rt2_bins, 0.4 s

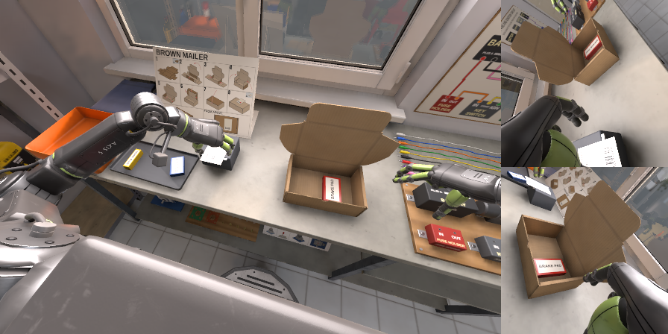R 423 -324 159, 9 10 -99, 67 73 14, 96, tips 15 -12 123, 23 103 125, 6 106 125, -10 40 66, -21 39 59. L 432 233 142, 31 9 -95, -31 95 -1, 69, tips 15 -5 125, 24 -89 126, 6 -89 126, -10 -40 66, -22 -39 60. Base. Head 16 54. Camera 91 20 595, 56 16 -81, 28 -96 0

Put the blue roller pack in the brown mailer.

0 128 128 128 128 128 128 0 128 128 128 128 128 128 128 128 128 128 128 128 128 128 128 124 200 117 127 128 145 69 128 128 128 128 128 128 128 128 128 128 128 128 128 128 128 128 128 128 128 128
